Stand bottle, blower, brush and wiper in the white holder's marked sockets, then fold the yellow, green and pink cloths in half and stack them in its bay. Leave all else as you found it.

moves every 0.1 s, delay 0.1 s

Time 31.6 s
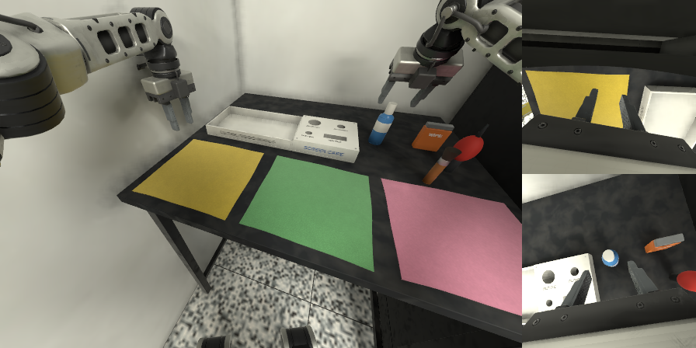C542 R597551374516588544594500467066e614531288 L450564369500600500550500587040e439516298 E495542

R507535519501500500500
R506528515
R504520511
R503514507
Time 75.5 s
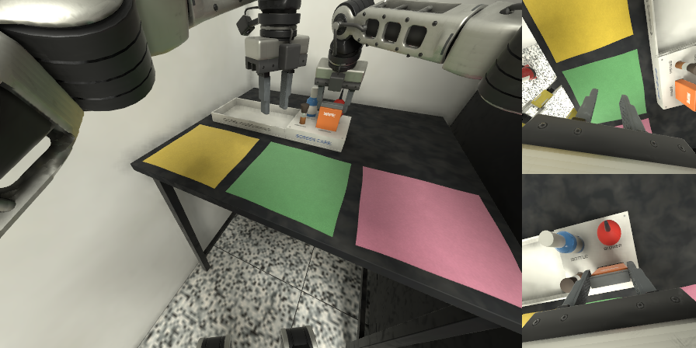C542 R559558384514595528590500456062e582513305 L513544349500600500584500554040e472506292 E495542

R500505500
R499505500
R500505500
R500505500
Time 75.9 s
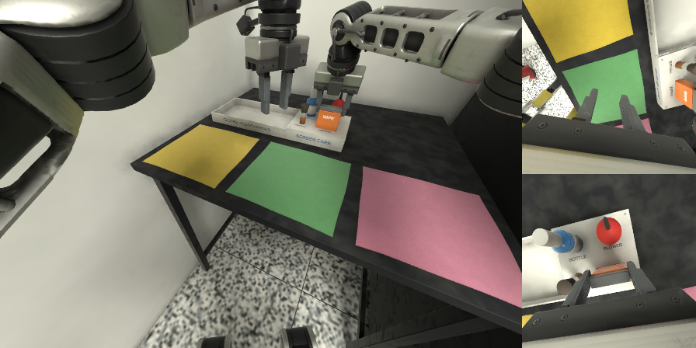C542 R559560385514595528590500456062e583513305 L513544349500600500584500554040e472506292 E495542

R500505500
R500506500
R500506500
R500505500
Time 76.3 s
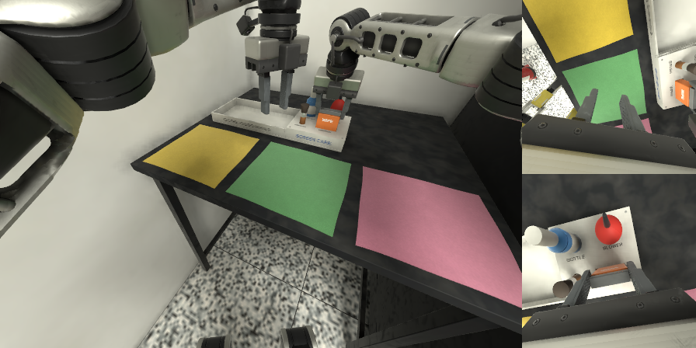C542 R559563385514595528590500456062e583515305 L513544349500600500584500554040e472506292 E495542

R500505500
R500505500
R500505500
R500504500
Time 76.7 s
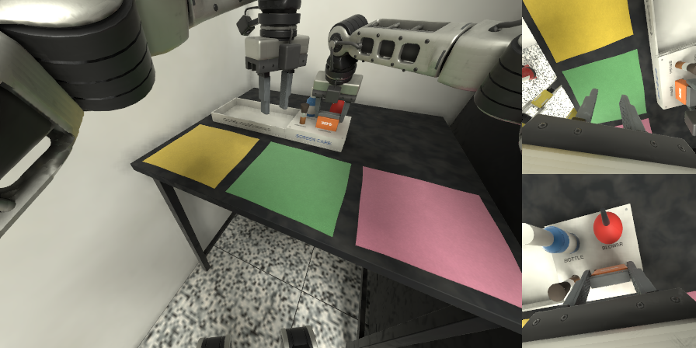C542 R559565385514595528590500456062e584516305 L513544349500600500584500554040e472506292 E495542

hold
hold
R500500500500500500514
hold
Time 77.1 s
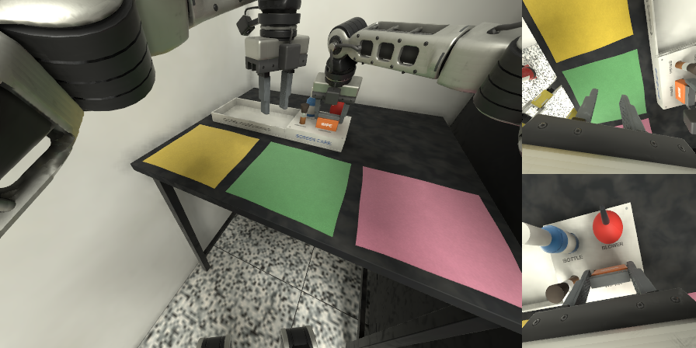C542 R559566385514595528590500456068e584516305 L513544349500600500584500554040e472506292 E495542

hold
hold
R500499500 L499500500
R500493500 L495501502
R499484499500500500497 L488502505501499501500
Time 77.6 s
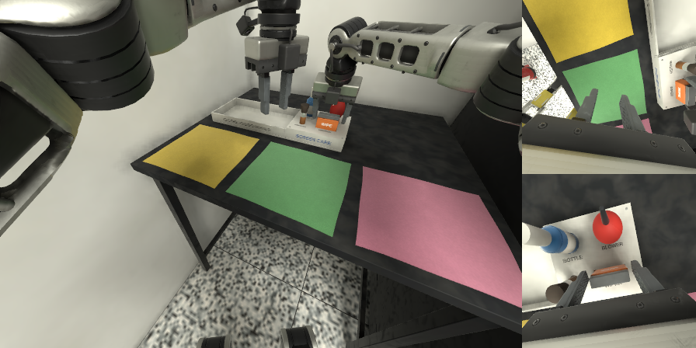C542 R559566385514595528590500456076e584516305 L512544349500600500584500554040e471506292 E495542

R495473498500502501500 L478504509502497501500
R490468496500505502489 L469506512502496502500
R475478490498512504500 L463507514502496502500
R460492483497519507489 L462508515503496502500
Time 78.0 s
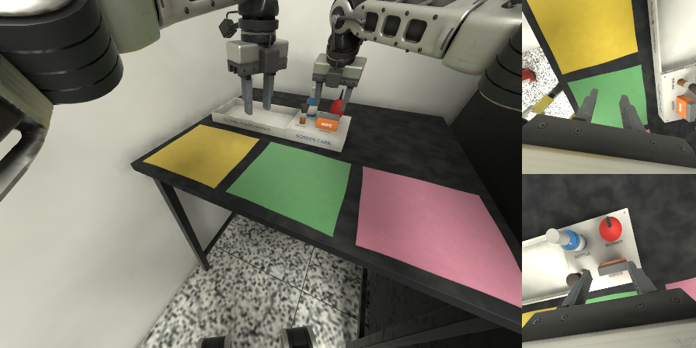C542 R555554383513595527587502451064e581512305 L502547354498600503581500558040e463505294 E495542

R453499481497523509500 L460508516503496503500
R453500481497524509492 L461507516503496503500e479499501
R454502480497524510500 L461507516503496503500e481499500
R453502480497525510496 L460507516503496502500
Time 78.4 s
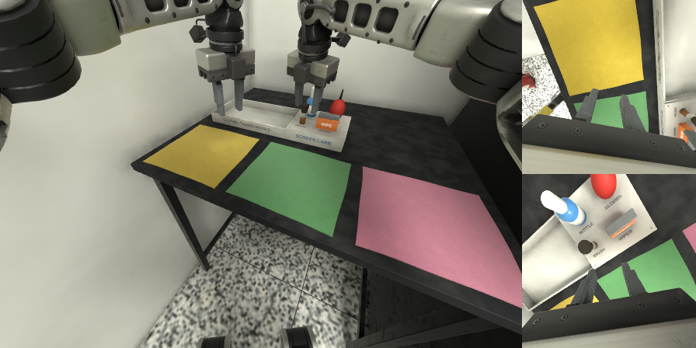C542 R535554375508598518564509424045e572510306 L484550361493600507578501563040e452505296 E495542

R455503482496526510500e480498501 L460508516503496502500
R457504483496527511500e482498501 L460508516503496503500
R460505484496527511500 L461508515503496503500
R461505485496527511500 L461507516503495503500
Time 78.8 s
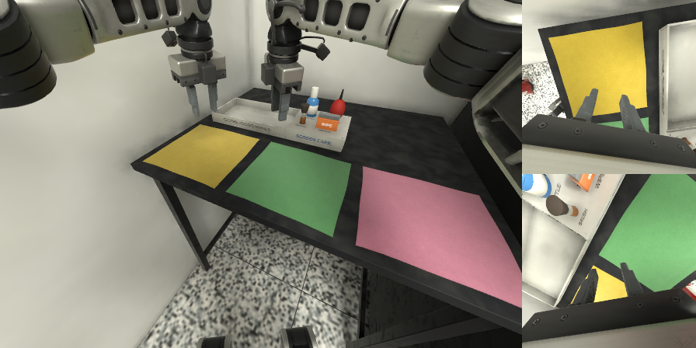C542 R515555366498599512527512404041e564509307 L466553368489599511574501568040e444507296 E495542

R461505485496527511500 L460507516503495503500
R462506486497527511500 L461508515503496503500
R463506486497527510500 L463507515503496502500
R465505487496525510500 L467506514503496502500
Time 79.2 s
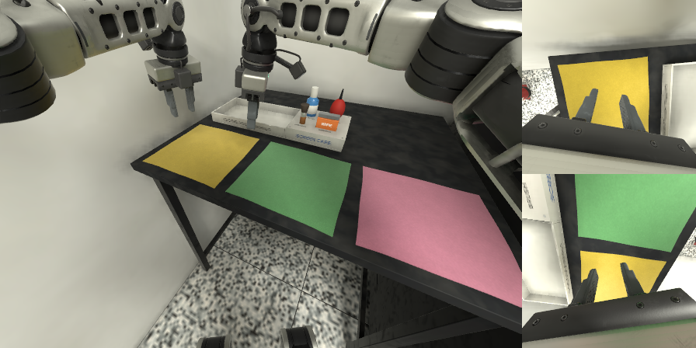C542 R498557360486599510484507402041e559510307 L449557375485598514569500573040e440511297 E495542

R472504489497520508500 L476505510
R481502493498514506500 L485503506501499502500
R490501497499507503500 L493501502
R497500499500502501500
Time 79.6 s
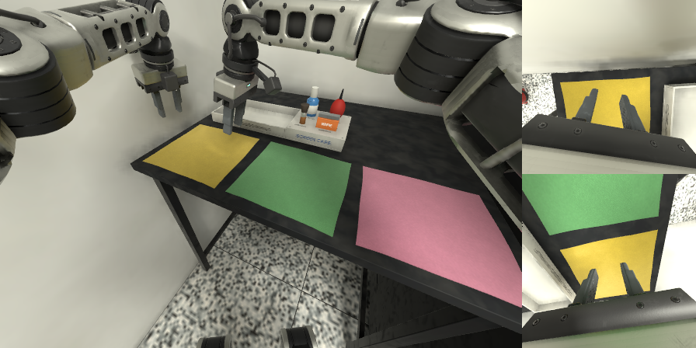C542 R487559356478597510458500409041e556510307 L439559378482597516566500575040e442516299 E495542

hold
hold
R501508501 L501507501
R500518501 L501517501
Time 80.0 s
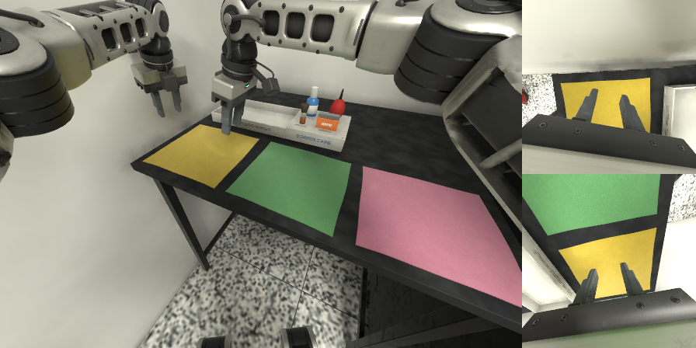C542 R486559356478597511457500409041e556510307 L439559379482597516566500575040e442516299 E495542

R500530501 L500531501e486506498
R501539500 L500539500e486508500
R501537500 L501537500500499499500
R500529500 L501529500
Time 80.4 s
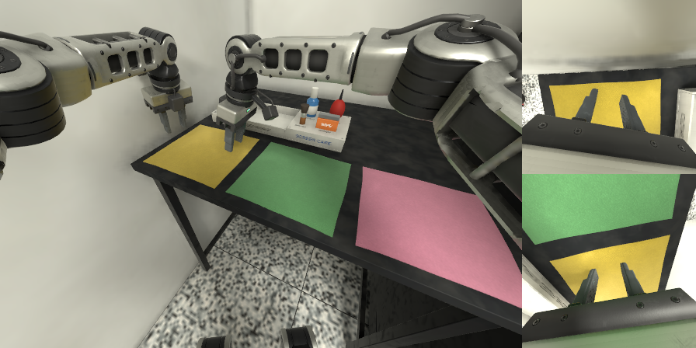C542 R487574356478597510458500409041e558516309 L439573379482597516566500575040e437519299 E495542

R500520500 L500521500
R500514500 L500514500
R501507500 L501507500
R500502500 L500502500
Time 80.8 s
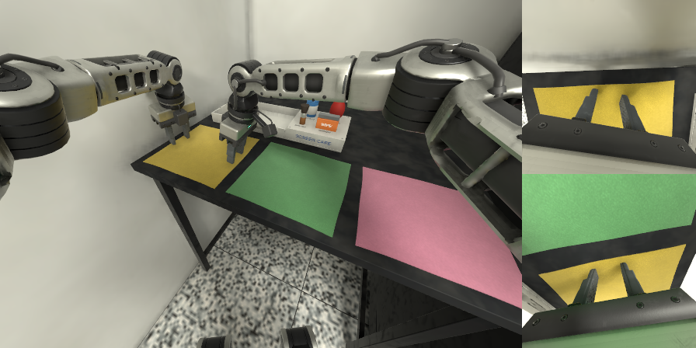C542 R487582356478597510458500409041e558521310 L439582379482597516566500575040e435524299 E495542

R500500500500500500497
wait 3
R500501500
R500502500 L500501500
R499502500500500500503 L500502500
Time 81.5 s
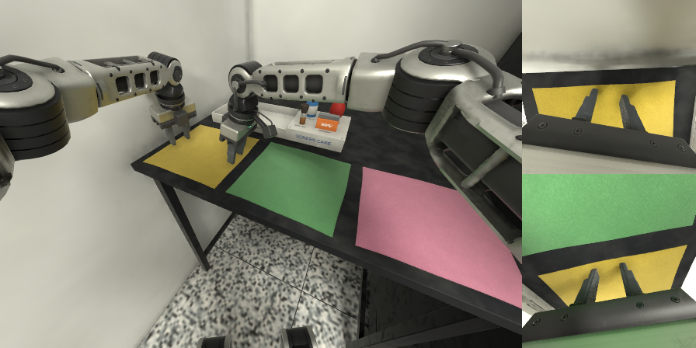C542 R487582356478597511458500409038e558521310 L439582379482597516566500575040e435524299 E495542

R499503501 L500503500
R499503500500500500491 L500502500500500500492
hold
R499503500500500500490 L500503501500500500492
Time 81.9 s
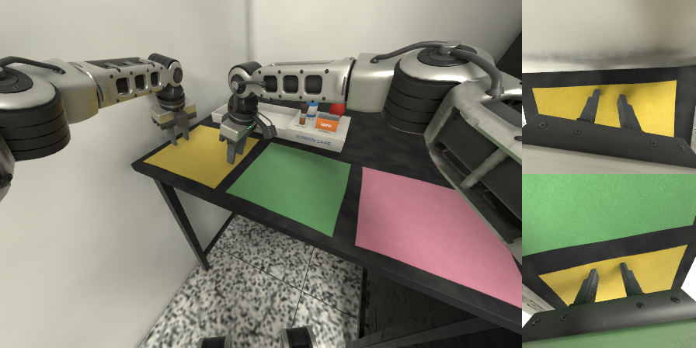C542 R486582356478597511457500410032e558521310 L439583379482597516566500575032e435524299 E495542

R499503501500500500492
R499503501500500500490 L500504501500500500492
R500503501500500500492 L499504501
R500504500500500500490 L499504501500500500493
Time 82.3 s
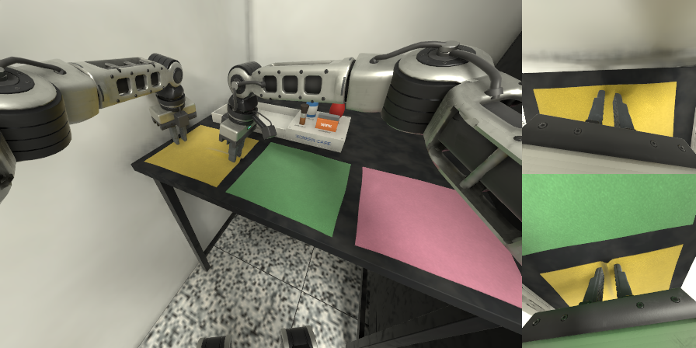C542 R486582356478597511457500410016e558521310 L439583379482597516566500576016e435524300 E495542

L500504501
R500504501499500500495 L500505501500500500495
R500504500499500500495
hold
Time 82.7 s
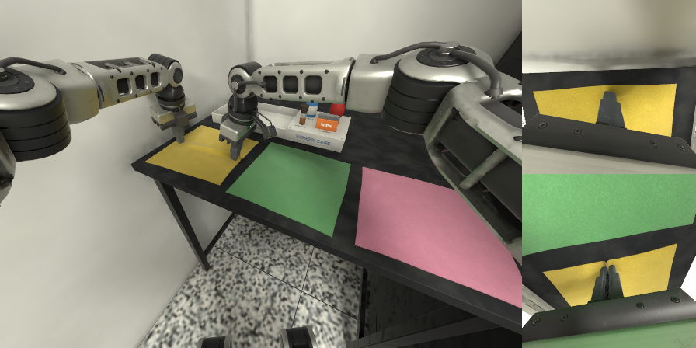C542 R486582356478597510457500410002e558522310 L439583379482597516565499576000e435524300 E495542

R500504501500500499500
hold
hold
L500499500499501500509
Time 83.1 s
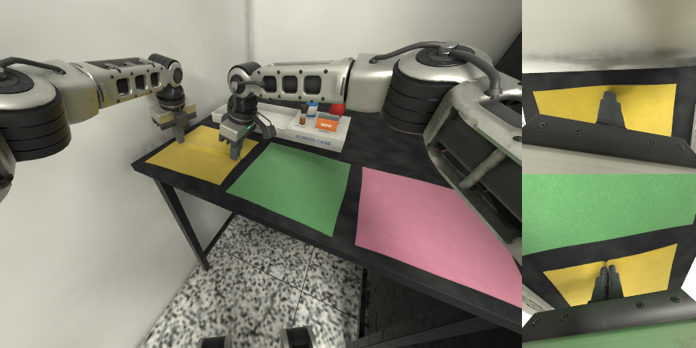C542 R486582356478597511457500410002e557521310 L439583379482597516565499576000e435524300 E495542

L500494500499501500540
L500493500
L500498500
L500505500
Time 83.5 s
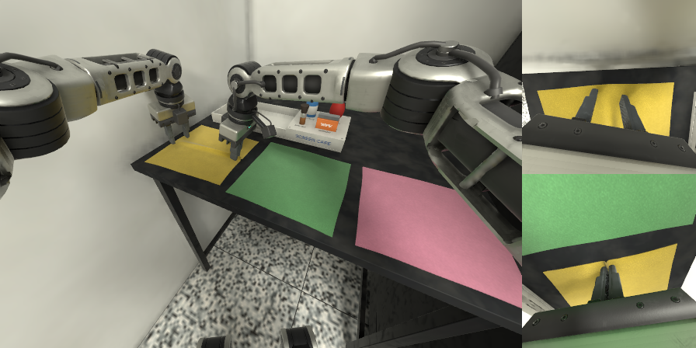C542 R486582356478597511457500410002e557521310 L439581378482597516566500575040e435523299 E495542

L500509500
L499507500
hold
hold
L499503501
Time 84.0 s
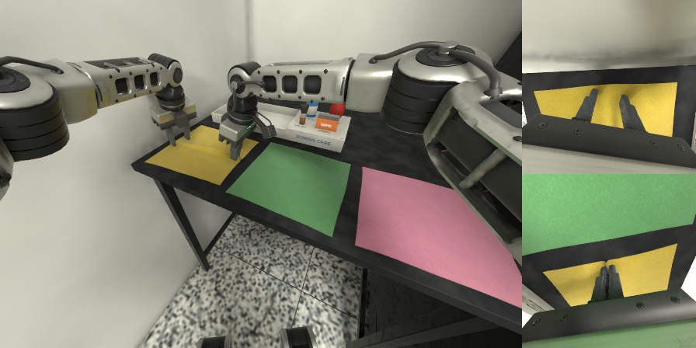C542 R486582356478597511457500410002e557521310 L439583378482597516566500575040e434524299 E495542

L499504501
hold
L500504500
L499504500500501500492
hold
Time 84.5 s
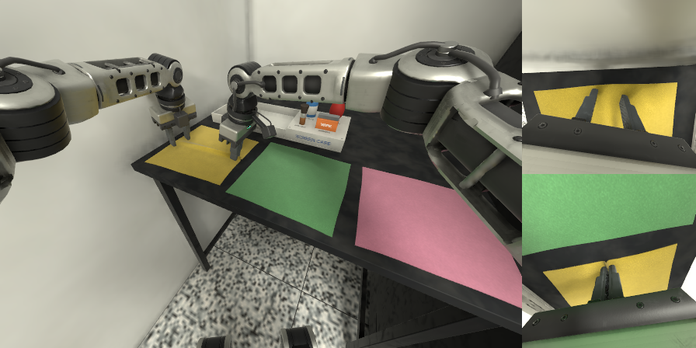C542 R486582356478597511457500410002e557521310 L439583379482597516566500575040e435524299 E495542

L500504501500500500492
hold
L500505501500500500492
hold
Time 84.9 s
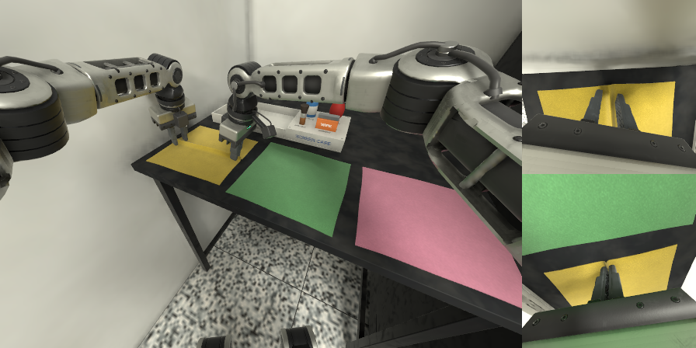C542 R486582356478597511457500410002e557521310 L439583378482597516566500575024e434524299 E495542

L500505501499500500492
hold
L500505501500500500495
hold
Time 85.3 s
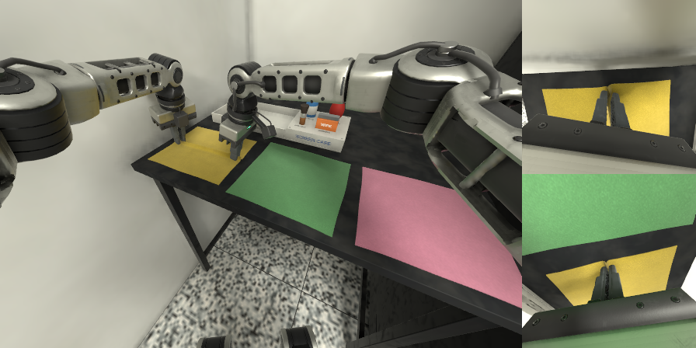C542 R486582356478597511457500410002e557521310 L439583378482597515566501575008e435524300 E495542

hold
hold
hold
L500505500500500500490
hold
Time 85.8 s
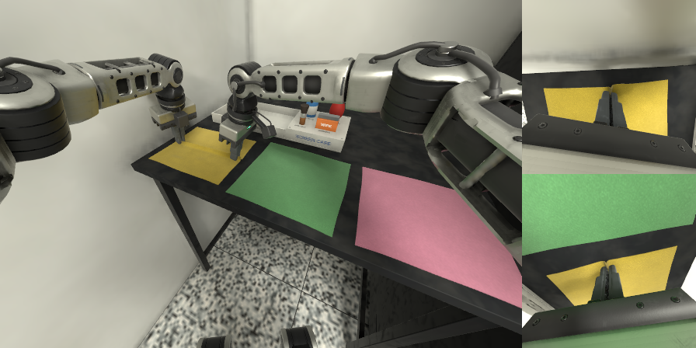C542 R486582356478597511457500410002e557521310 L439583379482597516566500575002e434524299 E495542

hold
R500497501 L500499500
R500489501 L500490501
R500475500 L499475501
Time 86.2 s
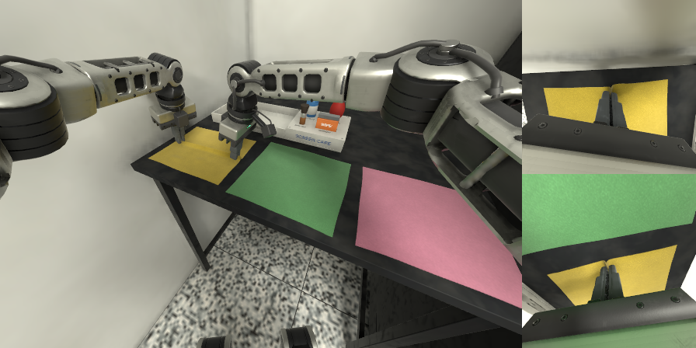C542 R486581356478597510457500410002e557521310 L439582378482597516566500575002e434524299 E495542

R500464499 L499464500500500499500
R500460499 L498460499
R500460499499499499500 L498459499499499500500
R498459497500498498500 L496459496499498500500
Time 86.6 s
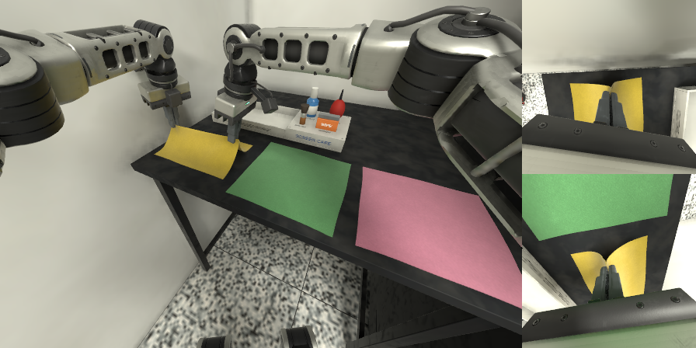C542 R486565356478597510457500410002e557515309 L439566378483597515566500575002e437519299 E495542

R496459495500497497500 L493459491499497499500
R493461493501496496500 L488461486498495497500
R492466492501495495500 L486465483497494497500
R493475493501496495500 L489475485497495498500
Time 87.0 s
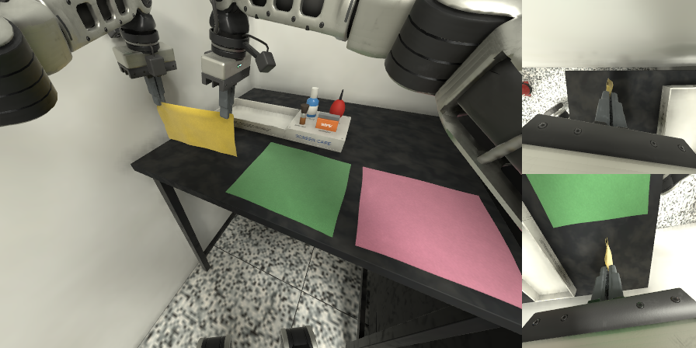C542 R484548354482598510462503407002e551507305 L435548374485598512562500579002e440512297 E495542

R496484495501497497500 L492484490498497499500
R499493498 L496493496
L499499499500499500500
L499501501
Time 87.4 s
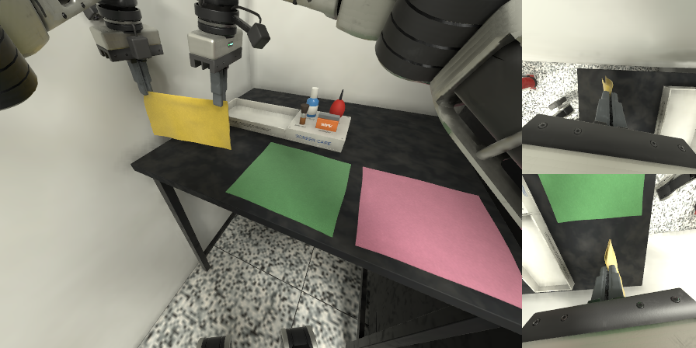C542 R482541352485598511466505406002e546503303 L433542370487599509559501581002e438508296 E495542

hold
hold
hold
B507500492
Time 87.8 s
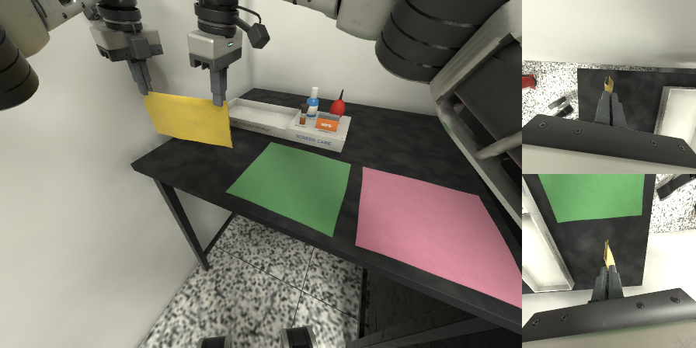C542 R482541352485598511466505406002e546503303 L433542370487599509559500581002e439508296 E495542

B519500476
R502502502 L501502502 B533499459
B543498446
L501502502 B549497439
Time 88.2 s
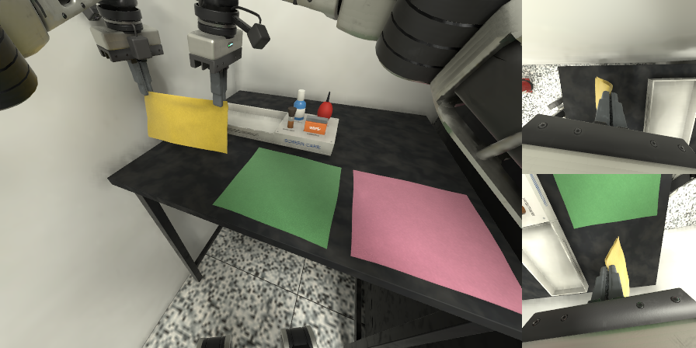C542 R482541352485598511466505406002e544503301 L433542370487599509559500581002e437508292 E495542

R502501501 B549497438
B545498444
B536498454
R500499498 B524499469
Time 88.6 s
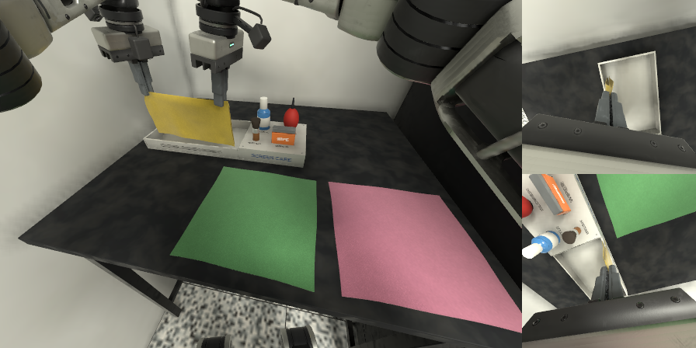C542 R483542352485598510466505406002e545503301 L433542370487599509559501581002e438508292 E495542

R500499498 L499498499 B510500487
R498499498500500499500 L497498498
R498499498
hold
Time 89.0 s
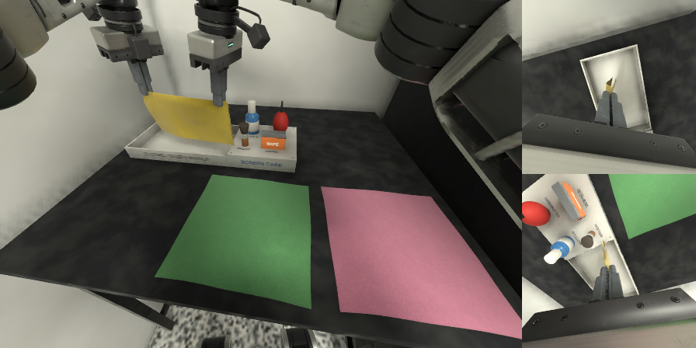C542 R482542352485598510466505406002e546503303 L433542370487599509558500581002e438508296 E495542

hold
hold
hold
R500500500 L500500500
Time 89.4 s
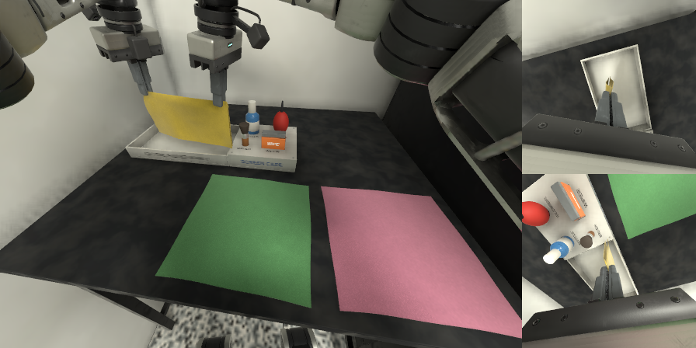C542 R482542352486598510466505406002e545503303 L433542370487599509559500581002e438508296 E495542

hold
hold
hold
hold
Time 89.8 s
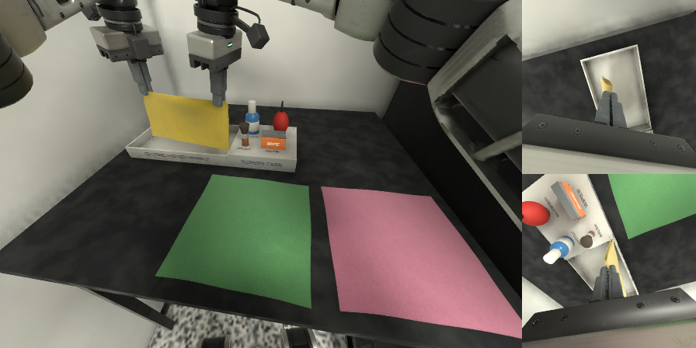C542 R482542352486598510466505406002e545503303 L433542370487599509559500581002e437508296 E495542

hold
hold
hold
hold
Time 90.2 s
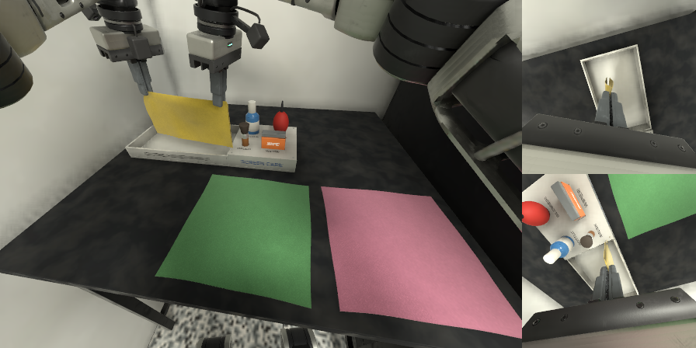C542 R482542352486598510466505406002e545503303 L433542370487599509559500581002e437508296 E495542

hold
hold
hold
hold
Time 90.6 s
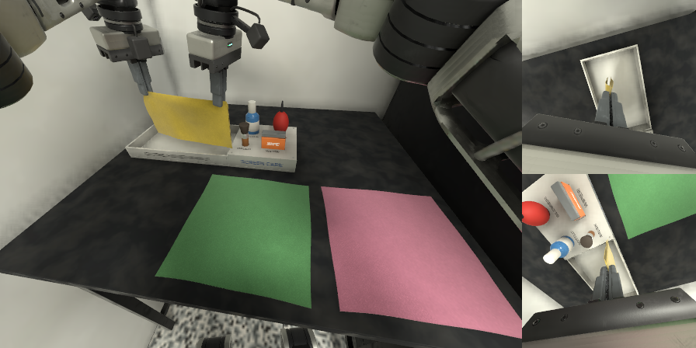C542 R482542352486598510466505406002e545503303 L433542370487599509559500581002e437508296 E495542

hold
hold
hold
hold
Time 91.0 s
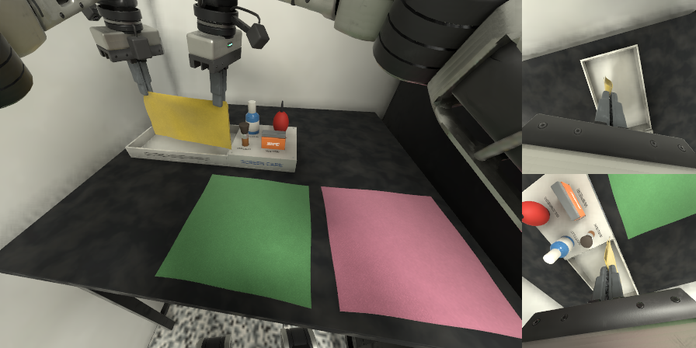C542 R482542352486598510466505406002e545503303 L433542370487599509559500581002e437508296 E495542

hold
hold
hold
hold
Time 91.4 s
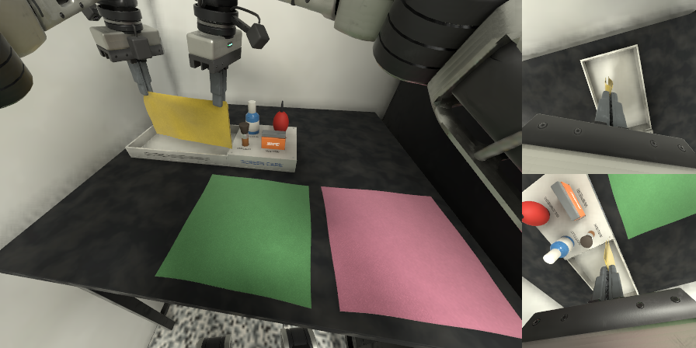C542 R482542352486598510466505406002e545503303 L433542370487599509559500581002e437508296 E495542

hold
R499500506504498497500 L497500503503498497500
R496500513509496493500 L493500506505496495500
R493500517514495490500 L489500507508495493500
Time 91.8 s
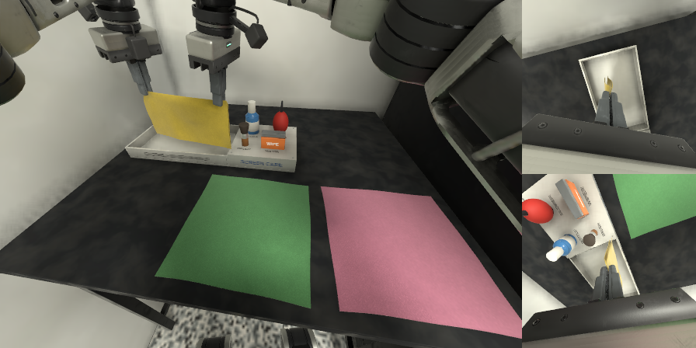C542 R481542354488598514468510406002e544503302 L432542371489599511557497582002e436508295 E495542

R494500520517495489500 L489500509510494492500
R494500523518495489500 L489499510511494492500
R494501525519495490500 L489500512512494492500
R494502528519496491500 L490501516514495492500
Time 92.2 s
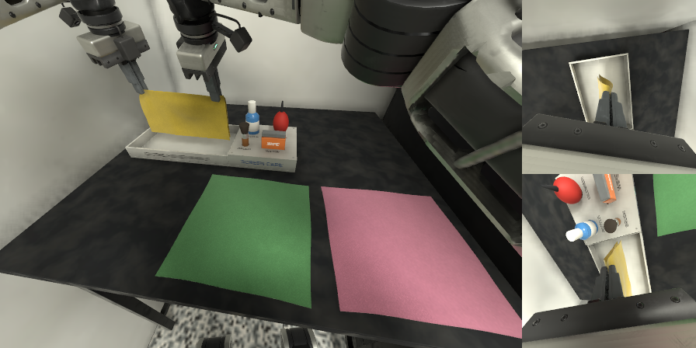C542 R478542363502592538479538410002e535503300 L428542375499597525548478585002e425508292 E495542

R495503530519496492500 L492502520515496493500
R499505534519498493500 L496505527516497494500
R503507536517499495500 L500508532517498495500
R504513533513499497500 L502512530515499497500
